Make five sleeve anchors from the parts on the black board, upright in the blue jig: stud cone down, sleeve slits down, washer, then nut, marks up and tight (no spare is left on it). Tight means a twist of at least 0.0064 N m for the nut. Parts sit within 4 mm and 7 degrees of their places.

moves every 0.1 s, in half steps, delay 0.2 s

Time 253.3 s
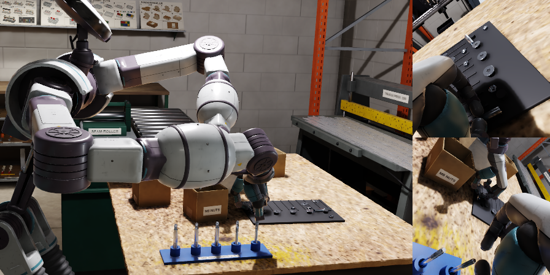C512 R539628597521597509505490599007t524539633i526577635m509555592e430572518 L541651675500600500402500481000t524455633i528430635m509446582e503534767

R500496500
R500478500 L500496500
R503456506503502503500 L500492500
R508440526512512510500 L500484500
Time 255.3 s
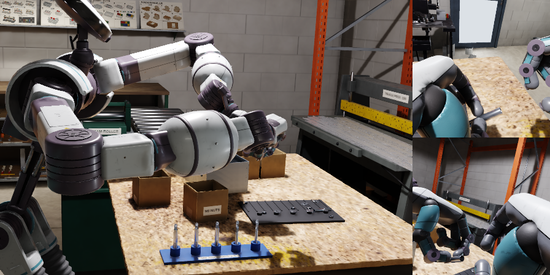C512 R546590632504575566560445558007t524539633i526577635m509555592e435573520 L543599648512575435402499481000t524455633i528430635m509445579e495533788

hold
hold
Lt501497499i501505497m500499499
hold
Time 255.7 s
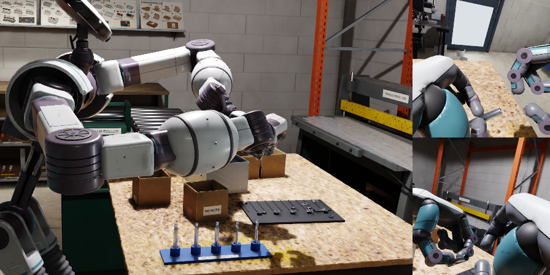C512 R546590632504575566560445558007t524539633i526577635m509555592e435573520 L543599645512571431402498481000t524455633i527430635m509445579e496537789

hold
R495508513507504499500
R492516527514506498500
R489524535516506499500
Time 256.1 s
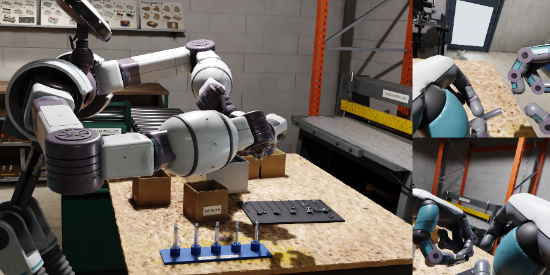C512 R545590633505573568561444556007t524539633i526577635m509555592e435573520 L543599645512571430402498481000t525455633i528431635m509444579e496537789

R490522534513504499500
R492522529507502499500
R496518523e505524506
R500510514
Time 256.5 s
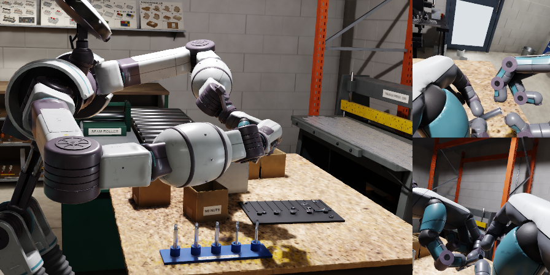C512 R543595640508567574562439549007t524539633i526577635m509555592e434578520 L543599645512571430402498481000t525455633i528431635m509444579e496537789

hold
hold
R499500499
hold
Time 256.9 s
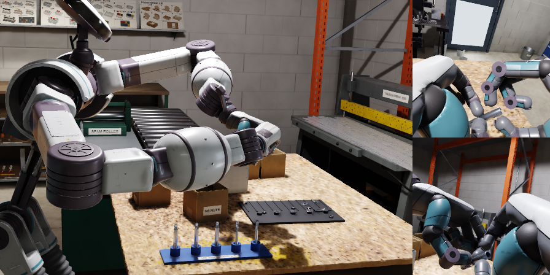C512 R543596642508567574562439549007t524539633i526577635m509555592e435580521 L543599645512571430402498481000t525455633i528431635m509444579e496537789

hold
Rt500503500i500496500
R501502499t500505500i500495500
Ri501495500
Rt500503500i501495500
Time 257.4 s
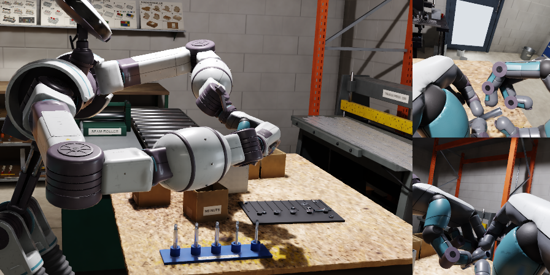C512 R543596642508567574562439549004t524540633i526575636m509555592e435580521 L543599645512571430402498481000t525455633i528431635m509444579e496537789

Rt500503500i501495500
Rt500500499i500498499
Rt501503498i501496497m500500497
Rt501506496i501494495m500499496
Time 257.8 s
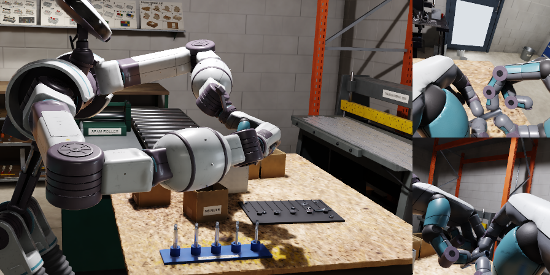C512 R543596641508567574562439549000t524543634i527571636m509555592e435581521 L543599645512571431402498481000t525455633i528431635m509444579e496537789

Ri501494496
Rt501508497i501493497m500500496
Rm500500496
Rm500500496
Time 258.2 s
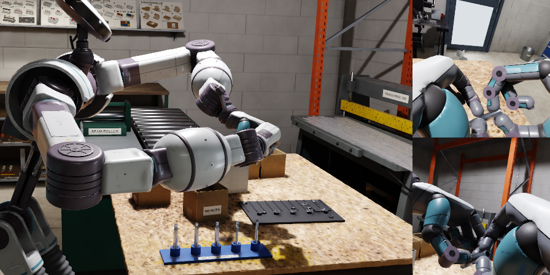C512 R543596642508567574562439549000t524544632i527570634m509554589e435581521 L543599645512571430402498481000t525455633i528431635m509444579e496537789

Rm500500496
Rm500500496
hold
Rm500501497 Lt500498500i500502499
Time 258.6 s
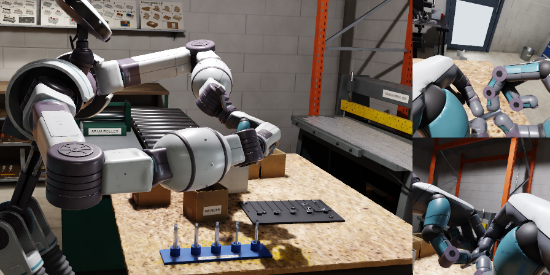C512 R543596642508567574562439549000t524545632i527570635m509554583e435581521 L543599645512571431402498481000t525455633i528431635m509444579e496537789

Lt499500500i500501500
Lt500501500i500499500
hold
Lt500502500i500498500
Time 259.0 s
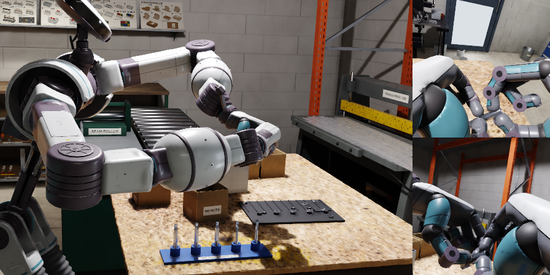C512 R543596642508567574562439549000t524545632i527570635m509555580e435581521 L543599645512571430402498481000t524456633i527430636m509444579e496537789

Li500498500
Lt500505500i499494500m500501502
Lt500505500i499493500m500501507
Lt500503500
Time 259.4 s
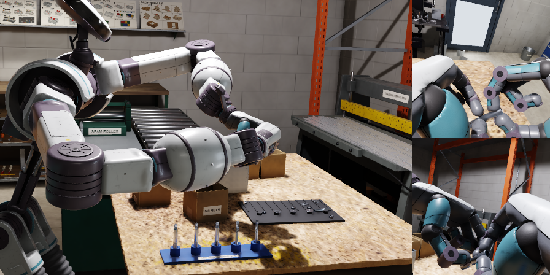C512 R543596641508567574562439549000t524545632i527570635m509555580e435581521 L543599645512571431402498481001t524458633i528428635m509444579e496537789

Lm500500507
Lm500500507
Lm500501506
Lm499501504
